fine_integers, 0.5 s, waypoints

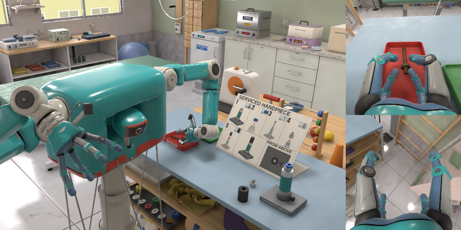R 350 -353 447, 74 20 -64, -2 -95 -31, 126, tips 0 -73 123, 72 0 123, 0 72 123, -72 0 123. L -64 548 50, -88 19 -44, -15 77 62, 35, tips 0 25 123, 24 0 123, 0 -24 122, -24 0 123. Base. Camera 906 -789 869, -56 73 -39, 79 61 0
35013,-35335,44654,-26098,2058,-11479,12610,0,-7256,12322,7237,0,12328,0,7241,12326,-7239,0,12327,-6416,54772,5022,5744,-20070,-6095,3541,0,2465,12301,2375,0,12290,0,-2416,12246,-2364,0,12261,0,0,0

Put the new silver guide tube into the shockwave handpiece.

35026,-35335,44650,-26099,2059,-11476,12610,0,-7253,12323,7235,0,12329,0,7235,12329,-7235,0,12329,-4775,54978,9742,5467,-20575,-5719,5003,0,3123,12262,3182,0,12243,0,-3237,12282,-3230,0,12301,-2,1,-3
